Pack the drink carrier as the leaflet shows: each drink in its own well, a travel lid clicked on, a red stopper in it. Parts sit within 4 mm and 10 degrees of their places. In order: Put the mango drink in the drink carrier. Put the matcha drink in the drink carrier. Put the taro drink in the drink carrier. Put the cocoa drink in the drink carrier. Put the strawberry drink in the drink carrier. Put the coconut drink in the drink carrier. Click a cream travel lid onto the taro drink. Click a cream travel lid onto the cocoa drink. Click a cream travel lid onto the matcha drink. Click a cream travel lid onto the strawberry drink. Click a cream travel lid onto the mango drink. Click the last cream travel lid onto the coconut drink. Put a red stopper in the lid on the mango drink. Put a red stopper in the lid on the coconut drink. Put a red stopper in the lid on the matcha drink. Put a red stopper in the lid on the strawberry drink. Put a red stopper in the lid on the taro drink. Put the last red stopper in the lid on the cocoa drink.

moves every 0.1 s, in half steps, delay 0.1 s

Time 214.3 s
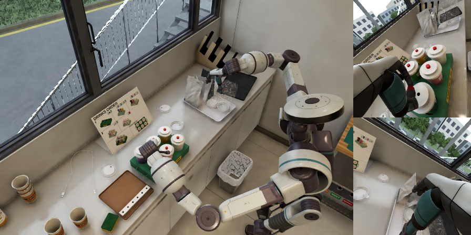C545 R562807637500600500443500582116t521490653i530626655m506626655e684768658 L465843516499600506510506401004t524461633i527428636m509445581e537821407

L502516501
L503528503
L502534501
L499528502
L500522500
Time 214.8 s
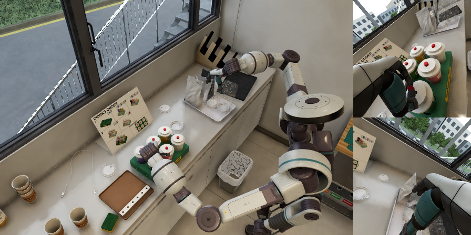C545 R562807638500600500443500582116t521490653i530626655m506626655e684768659 L465849516499600506510507401004t524461633i527428636m509445581e539824407

L500514500
L500512500
L500512500
L501510498
Lt501497499i500504498m500500501
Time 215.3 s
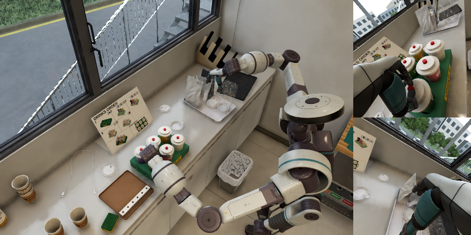C545 R563807638500600500443500582116t521490653i530626655m506626655e684768658 L465852516499600507510507401004t524461633i527428636m509445581e539825407

Lt501496499m500500499
Li500505498
Lt501494498i501506497
L498510499t502490496i502510495
L500516500t502489496i502511495
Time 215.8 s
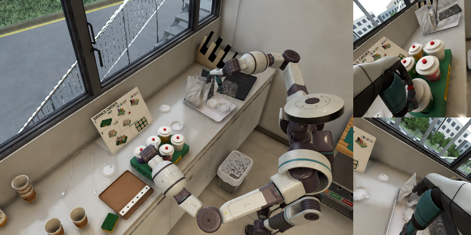C545 R562807638500600500443500582116t521490653i530626655m506626655e684768659 L465852516499600507510507401003t524460632i527428635m509445580e539825407

L500516500m500499499
hold
hold
hold
L498502499t500495498i501506497
L498500499t500500499i500501500
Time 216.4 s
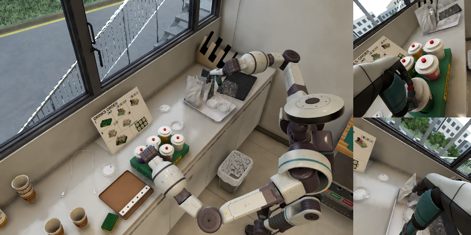C545 R563807638500600500443500582116t521490653i530626655m506626655e684768659 L466853517500600507510507401003t525459632i527428635m509444579e540826407

Lt500501500i500499500
hold
Lt501500500i500499500
Lt500501500i500499500
Lt500505501i499494500m500500501
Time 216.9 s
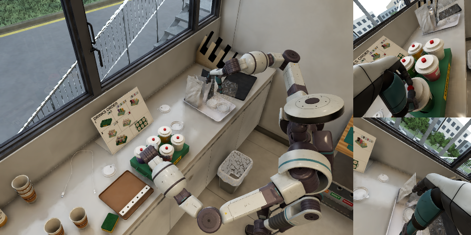C545 R562807638500600500443500582116t521490653i530626655m506626655e684768659 L465853516499600507510507401006t525462632i527427635m509444579e539826406

Lt499510501i498488500m500501506
L500490500t499514501i498485500m500500507
L498478499t500517502i499488499m500500507
L494450492t498513506i498491502m500500507e490470497
L487430481t497508512i498491508m500501506e485458496
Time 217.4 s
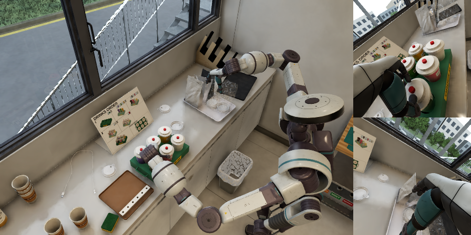C545 R562807638500600500443500582116t521490653i530626655m506626655e684768659 L465850516499600506510506401031t524479634i525410635m509444587e538823406

L471424460t497506515i497491513
L457440439t499501509i498494510m500501502
L444450423t499498502
L438460415t500498498
L436464414t500500499
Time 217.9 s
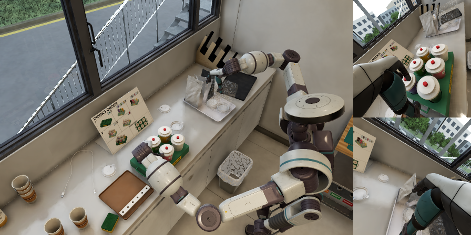C545 R562807638500600500443500582116t521490653i530626655m506626655e684768658 L455833502499600507510507401041t521484648i522399649m509446593e536813403

L440466419
L453472435e490462497
L466480454
L482488475
L494498492
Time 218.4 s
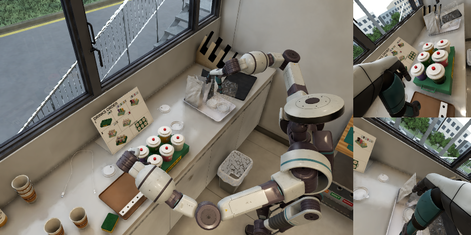C545 R562807638500600500443500582116t521490653i530626655m506626655e684768658 L442826484500600507510507401041t521484648i522399649m509446593e534806403

hold
hold
hold
hold
hold
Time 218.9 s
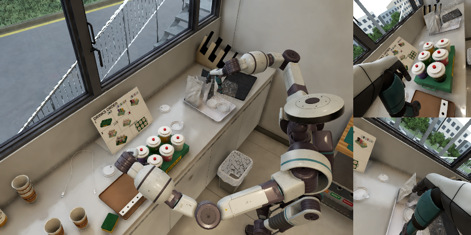C545 R562807638500600500443500582116t521490653i530626655m506626655e684768658 L441826484499600506510506401041t521484648i522399649m509446593e534806403

hold
hold
hold
hold
hold
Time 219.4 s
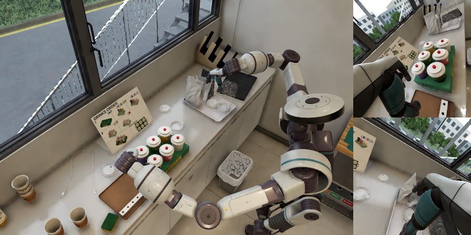C545 R562807638500600500443500582116t521490653i530626655m506626655e684768658 L441826484499600506510506401041t521484648i522399649m509446593e534806403

done
